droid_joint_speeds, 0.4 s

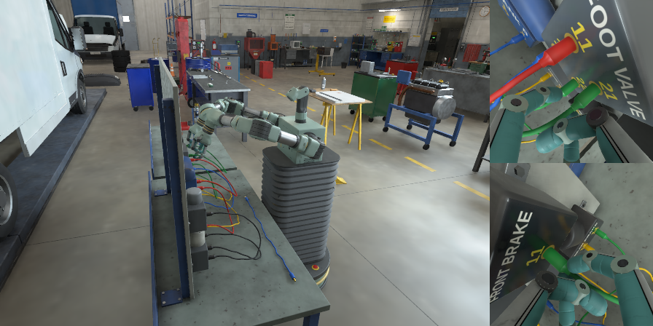R joints 111 26 -98 82 -124 91 31, 666 -134 326, 50 0 -87, -87 0 -50, 16, tips 0 28 103, 9 -1 133, -11 -2 134. L joints 116 14 -104 76 -117 88 37, 663 52 343, 50 1 -87, 87 1 50, 31, tips 0 -28 103, 19 -10 146, -18 -10 146. Torso joints 308. Base. Camera 829 1521 973, -27 -87 -42, -96 29 1

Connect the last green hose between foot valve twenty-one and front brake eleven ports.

[0.00, 0.00, 0.00, -0.01, 0.00, 0.00, 0.00, 0.74, 0.000, 0.000, 0.000, 0.094, 0.038, 0.053, -0.097, 0.040, 0.058, 0.00, 0.00, 0.00, -0.01, 0.00, 0.00, 0.00, 0.78, 0.000, 0.000, 0.000, 0.000, 0.000, 0.000, 0.000, 0.000, 0.000, 0.000, 0.000, 0.000, 0.000]
